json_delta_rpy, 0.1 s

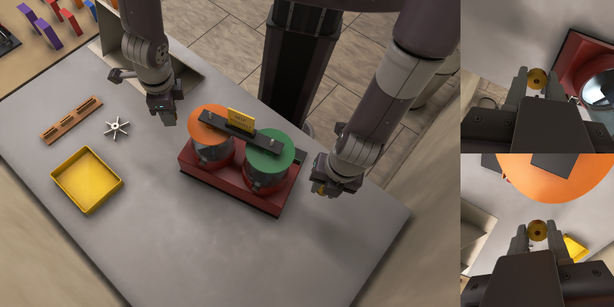R 401 -257 1030, -2 1 -100, 94 33 -1, 30. L 462 138 971, 0 0 -100, -7 -100 0, 30. Base. Camera 756 -5 1667, -42 -12 -90, -27 96 0

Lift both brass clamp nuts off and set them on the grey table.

{"right": {"position": {"x": 0.1, "y": -5.9, "z": -17.5}, "rotation": {"roll": 0.0, "pitch": -0.1, "yaw": -4.3}, "grip": 0.23}, "left": {"position": {"x": 0.8, "y": 6.4, "z": -19.5}, "rotation": {"roll": 0.2, "pitch": 0.0, "yaw": -4.2}, "grip": 0.23}}
